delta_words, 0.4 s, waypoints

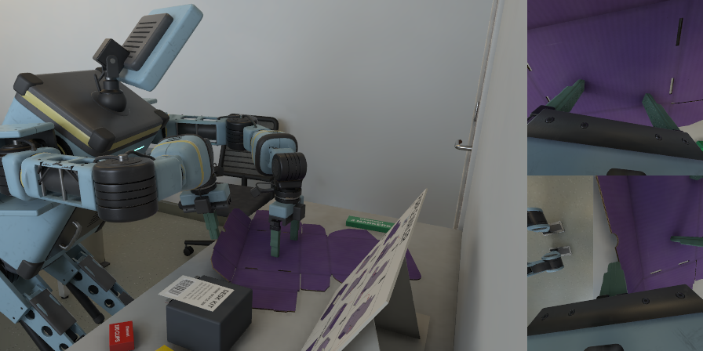R -106 454 990, 21 98 6, 97 -20 -12, 0. L 73 495 1032, 0 100 0, 47 0 88, 104. Base. Camera 510, 1 29 96, 100 -4 0

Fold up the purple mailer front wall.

R right 55 up 5 near 10 tipaway 2 cw 2 tipright 14 open 1 L left 2 down 8 away 2 tipleft 1 open 1
